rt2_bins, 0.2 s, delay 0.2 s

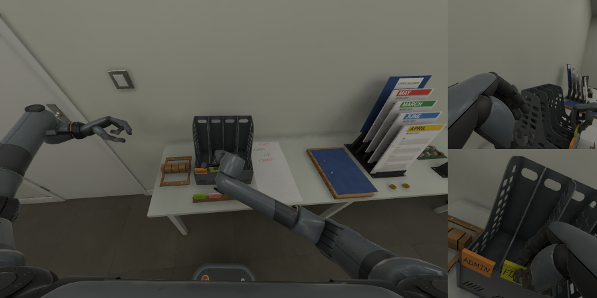R 539 45 166, 6 28 -96, 100 -1 6, 1, tips 16 38 123, 24 55 125, 6 56 124, -13 42 57. L 570 407 331, -16 -80 -57, -81 44 -39, 22, tips 16 -27 123, 25 -66 124, 6 -66 125, -13 -40 66. Base. Head 1 48. Camera 129 1 742, 67 1 -74, 1 -100 0

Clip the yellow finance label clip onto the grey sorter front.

0 128 127 124 131 128 130 255 129 128 127 128 127 127 128 128 128 128 129 127 128 128 128 128 128 128 196 128 128 128 128 128 128 128 128 128 128 128 128 128 128 128 128 128
